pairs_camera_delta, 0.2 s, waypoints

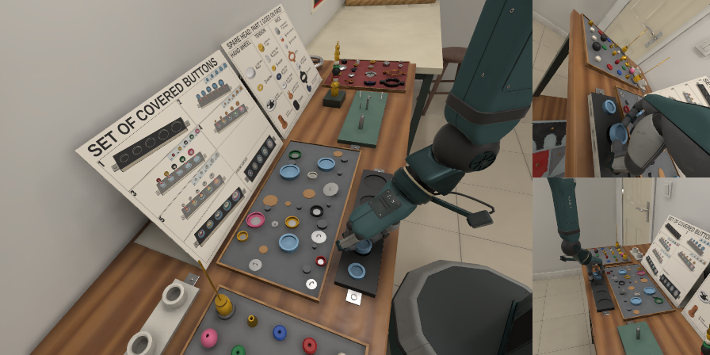R 176 126 504, 1 63 78, -94 26 -20, 16, tips 17 24 106, 17 67 107, 6 43 66. Camera 474, -12 -72 -68

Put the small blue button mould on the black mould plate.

position x=+0 y=+5 z=+5 rotation rx=+0.4 ry=-1.4 rz=+0.3 grip=-3 thumb thumb_x=+0 thumb_y=+1 thumb_z=-1 index index_x=+0 index_y=-2 index_z=-1 middle middle_x=+0 middle_y=+0 middle_z=+0
